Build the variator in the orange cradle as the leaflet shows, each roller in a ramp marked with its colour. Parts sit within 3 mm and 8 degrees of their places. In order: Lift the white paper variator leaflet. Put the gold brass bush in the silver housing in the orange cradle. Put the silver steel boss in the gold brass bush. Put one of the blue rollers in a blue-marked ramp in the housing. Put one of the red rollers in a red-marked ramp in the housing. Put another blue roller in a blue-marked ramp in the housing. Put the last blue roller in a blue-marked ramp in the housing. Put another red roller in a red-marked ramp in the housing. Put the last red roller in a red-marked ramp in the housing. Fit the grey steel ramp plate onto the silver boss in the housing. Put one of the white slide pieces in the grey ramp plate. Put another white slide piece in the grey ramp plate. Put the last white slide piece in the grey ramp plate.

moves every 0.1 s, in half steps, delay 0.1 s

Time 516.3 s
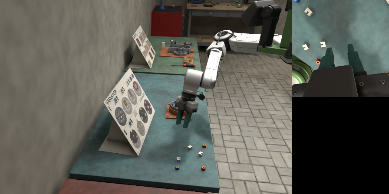C528 R542680508483597483429500571032e600600586

R479532377491482508500e443552430
R481548378491482508500e447558423
R483556390492484507500e458558426
R486554405491486506500e469554432
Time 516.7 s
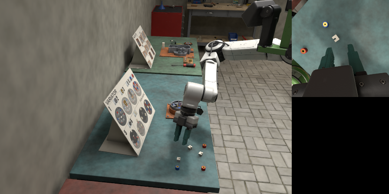C528 R538687482480595474421500561032e587610571

R490542433494490505500
R493526460
R496512482499498502500
hold
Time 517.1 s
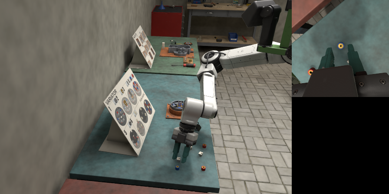C528 R535696467480593469416500555032e582619560

hold
hold
hold
R499506502
R498514503
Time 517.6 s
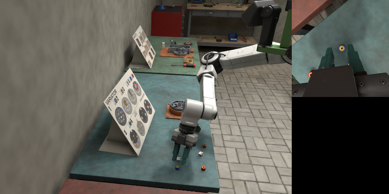C528 R535696466479593469416500554032e582619560

R498526503
R499532502
R500528500
R500518500
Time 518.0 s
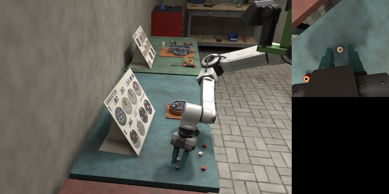C528 R535702467480593469416500554032e583622559

R500510500
hold
hold
R500500500500500500468
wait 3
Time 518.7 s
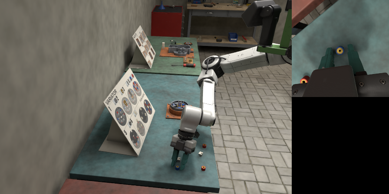C528 R535704467479593469416500554032e583624558

hold
hold
hold
hold
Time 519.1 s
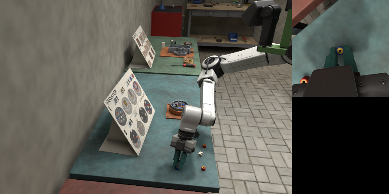C528 R535704466479593469416500554016e583624558

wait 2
R500486500
R502468504501500498500e491474508
R503448520506500495500e483448512
R503436540514500491500
